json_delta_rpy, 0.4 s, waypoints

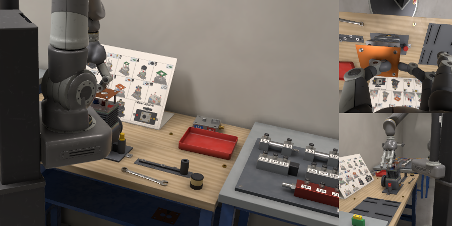R 227 297 1001, 1 -2 -100, -67 74 -3, 15, tips 0 -22 158, 30 111 168, 0 16 159, -30 112 168. Base. Camera -321 -1184 1596, 47 79 -39, 88 -48 9

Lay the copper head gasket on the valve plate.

{"arm": {"position": {"x": 0.2, "y": 0.4, "z": -2.6}, "rotation": {"roll": -0.3, "pitch": -0.4, "yaw": 0.0}, "grip": 0.00, "thumb": {"thumb_x": 0.0, "thumb_y": 3.0, "thumb_z": -1.7}, "index": {"index_x": 0.0, "index_y": 0.2, "index_z": -0.1}, "middle": {"middle_x": 0.0, "middle_y": -4.7, "middle_z": -2.0}, "ring": {"ring_x": 0.0, "ring_y": 5.4, "ring_z": -4.5}}, "base": {"forward": -0.3, "left": 0.0, "turn_left": 0.0}}
